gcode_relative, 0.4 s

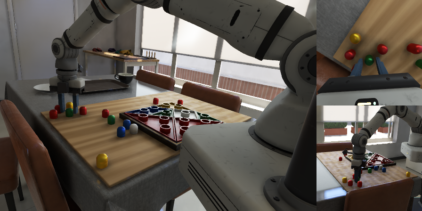R 581 467 37, 1 0 -100, -35 -94 0, 39. Camera -200 398 321, 89 -33 -32, -32 -94 9

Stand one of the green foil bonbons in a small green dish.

G91 G1 X0.2 Y0.1 Z0.4 A0.0 B0.0 C0.0 S22.7
